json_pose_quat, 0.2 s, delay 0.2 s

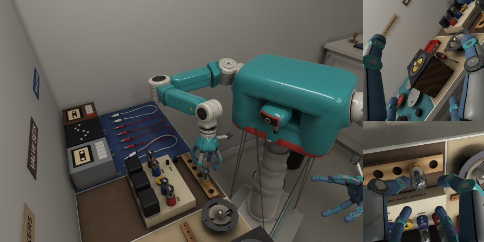R 427 -130 126, 19 8 -98, 96 21 20, 57, tips 0 -35 124, 35 0 123, 0 35 123, -36 0 123. L 376 256 197, 72 -69 -7, -69 -71 -11, 126, tips 0 73 123, 73 0 123, 0 -73 123, -73 0 123. Base. Camera 942 219 783, -61 -53 -59, -63 77 -5
{"right": {"position": [0.427, -0.130, 0.126], "rotation": [0.049, 0.624, 0.775, 0.091], "gripper": 0.057, "thumb": [0.000, -0.035, 0.124], "index": [0.035, 0.000, 0.123], "middle": [0.000, 0.035, 0.123], "ring": [-0.036, 0.000, 0.123]}, "left": {"position": [0.376, 0.256, 0.197], "rotation": [0.218, 0.662, -0.310, 0.646], "gripper": 0.126, "thumb": [0.000, 0.073, 0.123], "index": [0.073, 0.000, 0.123], "middle": [0.000, -0.073, 0.123], "ring": [-0.073, 0.000, 0.123]}, "base": [0.000, 0.000, 0.000]}

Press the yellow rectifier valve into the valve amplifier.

{"right": {"position": [0.426, -0.129, 0.103], "rotation": [-0.003, 0.628, 0.778, 0.005], "gripper": 0.041, "thumb": [0.000, -0.025, 0.124], "index": [0.028, 0.000, 0.123], "middle": [0.000, 0.027, 0.123], "ring": [-0.028, 0.000, 0.123]}}
